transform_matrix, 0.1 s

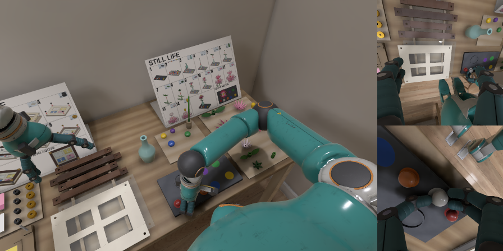R 319 -15 14, 1 1 -100, -73 68 0, 25, tips 0 -22 130, 12 20 130, -12 20 130. L 479 273 266, 2 -24 -97, 0 -97 24, 126, tips 0 75 145, 12 -74 147, -12 -74 147. Base. Camera 46 133 750, 59 -31 -75, -48 -88 -1
right matrix: -0.678 -0.735 0.007 0.319 -0.735 0.678 0.007 -0.015 -0.010 0.000 -1.000 0.014; gripper: 0.025; thumb: 0.000 -0.022 0.130; index: 0.012 0.020 0.130; middle: -0.012 0.020 0.130
left matrix: 1.000 -0.004 0.023 0.479 0.001 -0.971 -0.239 0.273 0.024 0.239 -0.971 0.266; gripper: 0.126; thumb: 0.000 0.075 0.145; index: 0.012 -0.074 0.147; middle: -0.012 -0.074 0.147
base: 0.000 0.000 0.000

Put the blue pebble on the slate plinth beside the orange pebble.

right gripper: 0.024; thumb: 0.000 -0.021 0.130
